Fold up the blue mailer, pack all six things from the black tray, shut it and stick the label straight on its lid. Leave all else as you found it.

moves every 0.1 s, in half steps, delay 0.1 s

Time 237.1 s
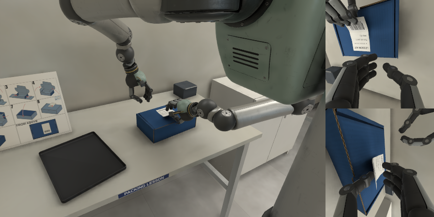C527 R516613454451547573474412539018t500479645i523515646m500515646r477515646e625575410 L480604468529595513413532462013t500516645i523485646m500486646r477486646e451501392

R501504499499500499500t500503500
R501506499497500497500t500503500
R501504499t500503500
Rt500503500
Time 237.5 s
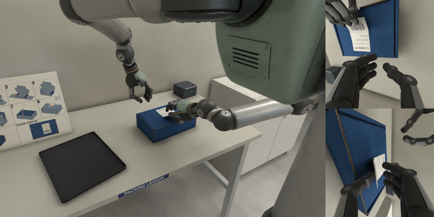C527 R516614454452549573473413541015t500482645i523515646m500515646r477515646e624576409 L480604468529595513413532462013t500516645i523485646m500486646r477486646e451501392

hold
hold
hold
Rt500501501
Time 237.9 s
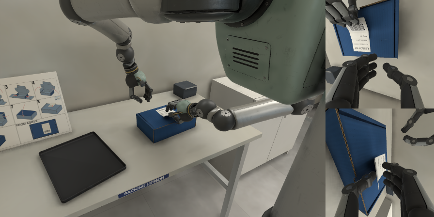C527 R516614454452549573473413541013t500484645i523515646m500515646r477515646e624576409 L480604468529595513413532462013t500516645i523485646m500486646r477486646e451501392

Rt500500501
R503500500500498500500 L530504507499512507500
R507502501500496500500 L567512521496528518500
R510502504500494500500 L591516531496536524500
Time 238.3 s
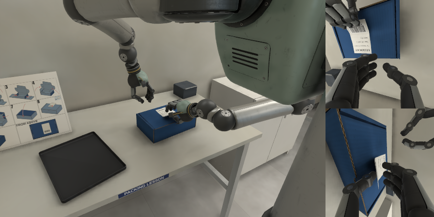C527 R515615454451549572472413540013t500484645i523515646m500515646r477515646e625575410 L484605469526596510410528468013t500516645i523485646m500486646r477486646e453501394

R510502504499494501500 L596516531494536525500
Rt500499500 L584524524494532523500
R500500497501498501500 L569536515496528518500
L541540504499518510500
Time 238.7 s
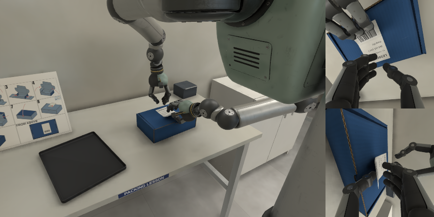C527 R517615455449549571472413540014t500484645i523515646m500515646r477515646e628575412 L503611475511599501401511492013t500516645i523485646m500486646r477486646e474501410

L517538500501506504500
Rt500500499 L499530499501500501500
L499528496
R500498497t500497499i500502500m500502500r500502500 L500516497
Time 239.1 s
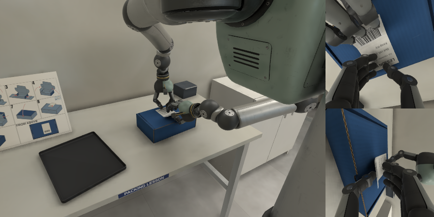C527 R517615455448548571472412539014t500483645i523515646m500515646r477515646e628574412 L506619476507600500400507497012t500515644i523485646m500486646r477486646e485508413

L504512496
Rt500497500i500502500
Rt500498500
Lt500503501
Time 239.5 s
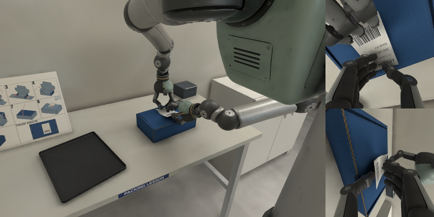C527 R517616454448548571472412539019t500481645i523516646m500517646r477517646e628574412 L506619476506600501400506497011t500514644i523485646m500486646r477486646e485508413

Lt500504502
R507496493499500499500
R513494484497500497500t500501500
R518496473496500496500 Lt500505503
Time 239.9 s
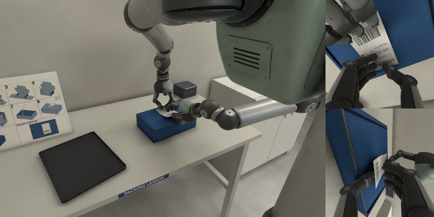C527 R517615454449549570471413540021t500479645i523517647m500517646r477517646e628575412 L506619476507600501400507497010t500514643i523485646m500486646r477486646e485508413

R522496466493500496500e514500494
R527494462493500496500t500502499
R528494466494500494500t500500499i500502500m500501500r500502500 Lt500508504
R538488476494496494500t500496500i500505500m500505500r500505500 Lt500509504
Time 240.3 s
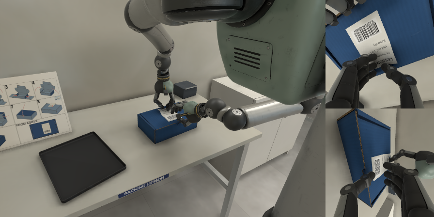C527 R523614447450554568469416543019t500480645i523517647m500517646r477517646e631575410 L507619476507600501400507497009t500513643i523485646m500486646r477486646e486508414

R552480490497490497500t500492500i500508500m500508500r500508500 Lt500510504
R569474507499484499500t500490500i500510500m500511500r500510500 L501496493e496490501
R581468518499482499500t500488500i500512500m500511500r500512500 L504474487t500511504
R585462525499480499500t500488500i500512500m500512500r500512500e621414574 L510470479500488500500t500509503
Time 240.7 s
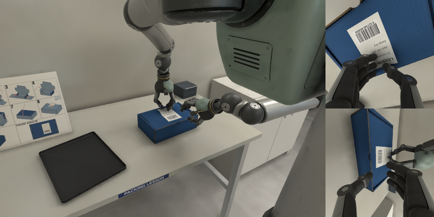C527 R538609447445557561462418542038t500472645i523527647m500528647r477527647e652567416 L507617475507600500400507497016t500520647i523485646m500486646r477486646e484505413

R585460522499478499500t500489500i500511500m500510500r500511500e616394576 L517478469500472500500t500499499
R558472512500484500500m500507500e578418549 L520490463500466500500t500495498
R523488503 L521496462500464500500
L522500460500462500500
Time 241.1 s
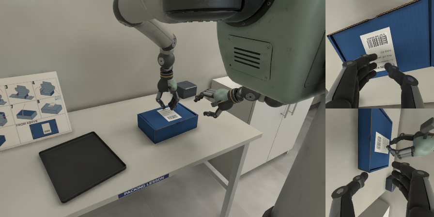C527 R550603450439557554457418538056t500462645i523537647m500537647r477537647e668552426 L511614469506600502403507477016t500519646i523485646m500486646r477486646e478504411

L521500462499462501500t500498499
L517506472499470501500
L513514482500484500500
L508522489500492500500
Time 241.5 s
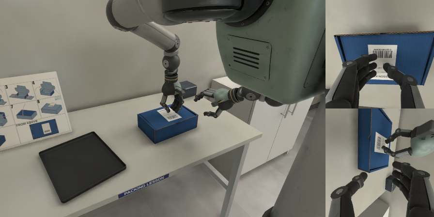C527 R550603450439557554457418538058t500461645i523538647m500537647r477538647e669551427 L515615463505600503411506454013t500517645i523485646m500486646r477486646e474507409

L503526494
L499520496
L499506496t500501500i500499500m500498500r500498500
L496478493t500506500i500495500m500495500r500495500
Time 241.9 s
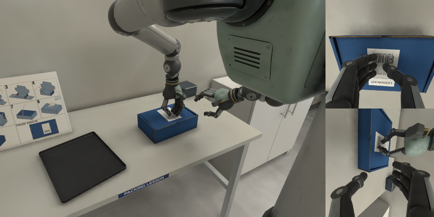C527 R550603450439557554457418538058t500461645i523538647m500537647r477538647e669551427 L516619462505600503412505452012t500515644i523485646m500486646r477486646e475510408

L490442487t500511501i500492500m500492500r500492500
L477426480504496496500t500512500i500490500m500489500r500489500e446452478
R499498496 L466434469507492490500t500512500i500489500m500488500r500488500
L456452462511486483500t500511500i500488500m500488500r500488500
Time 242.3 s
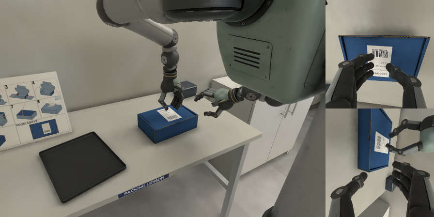C527 R550603451439557554457418538058t500461645i523538647m500537647r477538647e669551427 L513608459507600505414508450031t500525645i523477646m500477646r477477646e468503406

L447466459514482480500t500512500i500488500m500488500r500488500
L445474456515482479500t500510500i500490500m500491500r500490500
L445474456517482480500m500494500
L446474455517482480500
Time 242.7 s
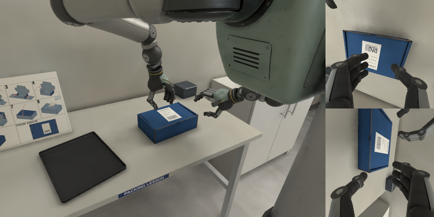C527 R550603450439557554457418538058t500461645i523538647m500537647r477538647e669551427 L500599450521596520425529441057t500538645i523463646m500464646r477463646e443501381

L447474456517482477500
L447474456517482477500e448502381
L445474456515482479500e458498380
L462482468511486486500e477500418
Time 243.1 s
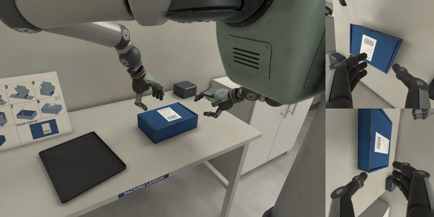C527 R550603450439557554457418538058t500461645i523538647m500537647r477538647e669551427 L490594442531589533438545436059t500539645i523462646m500462646r477462646e433502362

L486494486506494494500e493502468
Le500502497
hold
hold
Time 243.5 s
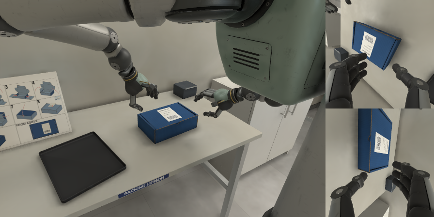C527 R550603450439557554457418538058t500461645i523538647m500537647r477538647e669551427 L486593439533586538443550435059t500539645i523462646m500462646r477462646e429502350

hold
hold
L501498496
hold
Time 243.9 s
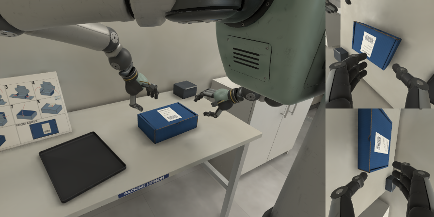C527 R550603450439557554457418538058t500461645i523538647m500537647r477538647e669551427 L486593439533586538443550435059t500539645i523462646m500462646r477462646e429502350

hold
hold
hold
hold
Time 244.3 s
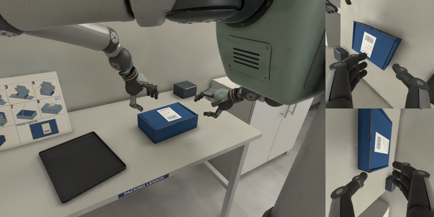C527 R550603450439557554457418538058t500461645i523538647m500537647r477538647e669551427 L486593439533586538443550435059t500539645i523462646m500462646r477462646e429502350

hold
hold
hold
hold
